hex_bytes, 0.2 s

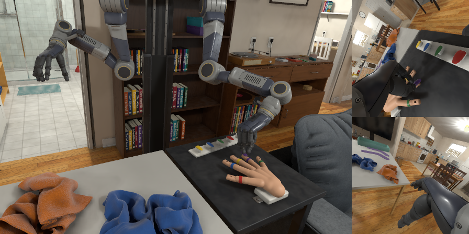R -443 277 923, 21 92 -32, -25 -27 -93, 96, tips 15 -12 123, 21 106 124, 4 106 125, -13 107 122, -28 104 102. L 279 455 757, 2 97 -25, 96 4 27, 0, tips 15 -37 124, 17 -54 126, 7 -44 74, -10 -40 66, -22 -39 59. Base. Camera 510, 2 41 91, 100 -6 0

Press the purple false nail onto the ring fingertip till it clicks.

8008008008008008000008008008008008008008008008008008008008008008007F98048058118137FCFFF8017DD801800800800800800800800800800800800800800800800
